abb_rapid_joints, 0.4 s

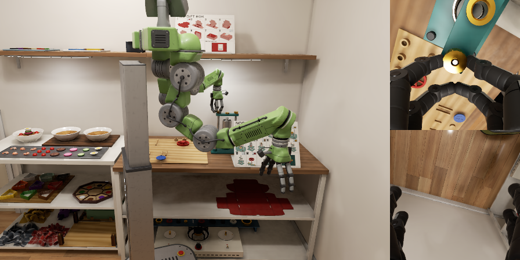R joints 37 -21 67 72 106 164 -21, 379 -422 1014, 0 0 -100, 0 100 0, 126, tips 18 -74 147, 18 74 147, -18 74 147, -18 -74 147. L joints 34 12 80 12 133 131 -165, 505 486 1073, 1 1 -100, 11 -99 -1, 20, tips 19 18 145, 18 -18 146, -18 -5 141, -18 5 141. Torso joints 817. Base. Camera -233 -1230 1522, 31 90 -30, 95 -32 1
T_ROB_R: MoveAbsJ [37.3,-20.9,67.0,71.8,106.2,163.5,-21.1], vmax, fine, tool0;
T_ROB_R: g_MoveTo 126.1;
T_ROB_R: Set_thumb [18.4,-73.8,146.7];
T_ROB_R: Set_index [18.4,73.7,146.7];
T_ROB_R: Set_middle [-18.4,73.7,146.7];
T_ROB_R: Set_ring [-18.4,-73.7,146.7];
T_ROB_L: MoveAbsJ [34.3,12.4,80.1,12.3,132.6,130.6,-165.4], vmax, fine, tool0;
T_ROB_L: g_MoveTo 20.4;
T_ROB_L: Set_thumb [18.8,18.0,145.5];
T_ROB_L: Set_index [18.4,-18.5,146.0];
T_ROB_L: Set_middle [-18.4,-4.8,141.0];
T_ROB_L: Set_ring [-18.4,5.5,141.1];
Set_torso [816.7];
Set_base [0.0,0.0,0.0];

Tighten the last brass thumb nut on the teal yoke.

T_ROB_R: MoveAbsJ [37.4,-21.2,68.1,71.2,105.8,164.0,-21.6], vmax, fine, tool0;
T_ROB_L: MoveAbsJ [33.7,11.8,78.2,17.9,129.4,135.6,-150.5], vmax, fine, tool0;
T_ROB_L: g_MoveTo 20.3;
T_ROB_L: Set_thumb [18.7,19.2,145.6];
T_ROB_L: Set_index [18.4,-19.6,146.1];
T_ROB_L: Set_middle [-18.4,-6.0,141.1];
T_ROB_L: Set_ring [-18.4,6.7,141.2];
Set_torso [813.9];
Set_base [0.1,-0.1,0.0];
